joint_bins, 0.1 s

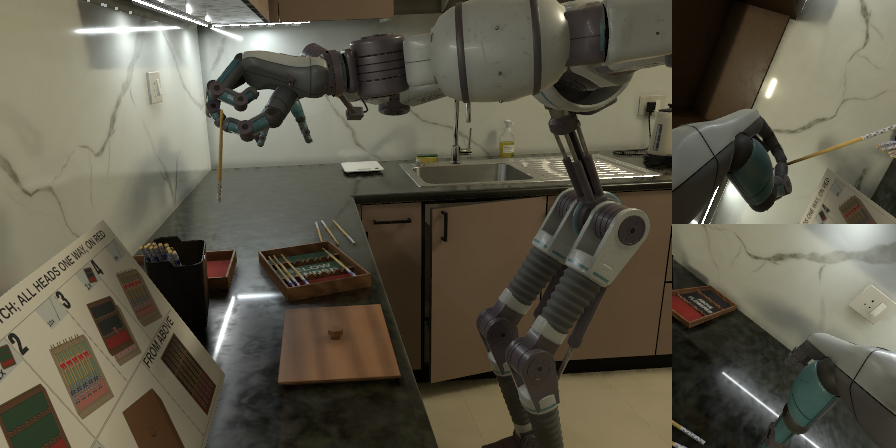R joints 74 65 -40 121 -124 82 -135, 676 -331 1067, 0 0 -100, 100 0 0, 119, tips 21 -14 152, 30 130 154, 6 130 154. L joints 142 78 -122 105 7 -26 58, 838 533 1203, 73 34 -59, -68 41 -61, 0, tips 24 -49 133, 28 -66 135, 9 -55 81. Torso joints 470. Base. Camera 814 1361 1284, -16 -95 -28, -98 18 -4

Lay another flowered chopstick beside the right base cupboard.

128 128 128 128 128 128 128 255 128 128 128 128 128 128 128 128 128 131 133 130 140 139 121 124 0 128 128 128 128 128 128 128 128 128 128 128 128 128
